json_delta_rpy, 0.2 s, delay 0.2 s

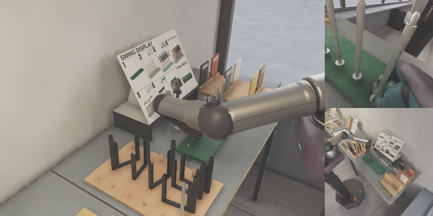R 456 -225 22, -4 -39 -92, -99 11 0, 6, tips 17 32 124, 20 61 126, 7 45 63, -10 43 56, -22 42 51. Base. Camera 393 773 773, 17 -83 -53, -98 -21 1

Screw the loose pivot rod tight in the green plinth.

{"arm": {"grip": 0.09, "thumb": {"thumb_x": -3.6, "thumb_y": -10.2, "thumb_z": 1.8}, "index": {"index_x": 0.8, "index_y": 11.5, "index_z": 3.2}}}
